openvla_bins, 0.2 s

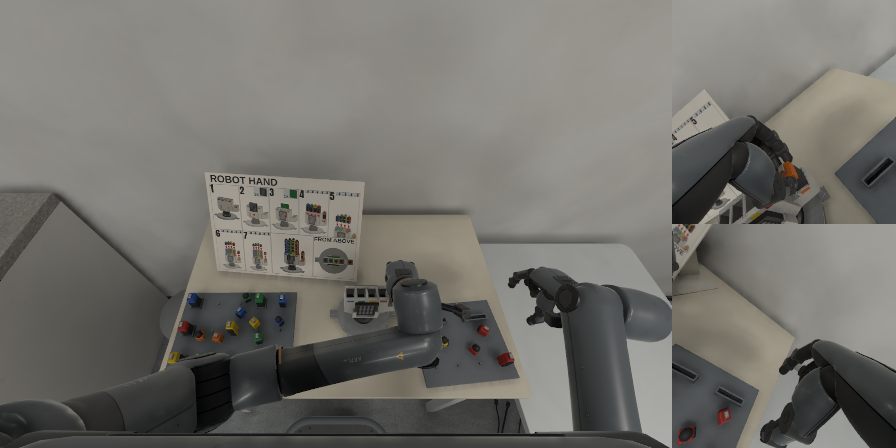R 420 170 660, -1 62 79, 1 -79 62, 46, tips 17 4 124, 27 89 125, 6 44 74, -13 40 66. L 154 160 700, 1 59 81, -3 81 -59, 18, tips 17 -31 123, 25 -65 125, 6 -65 124, -13 -42 57. Base. Head 0 53. Camera 800, 0 -61 -79

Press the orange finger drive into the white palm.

128 128 128 128 128 128 123 128 128 128 128 128 128 128 128 128 128 128 128 128 128 128 128 128 128 7 128 128 128 128 128 128 128 128 128 128 128 128 128 128 128 128 128
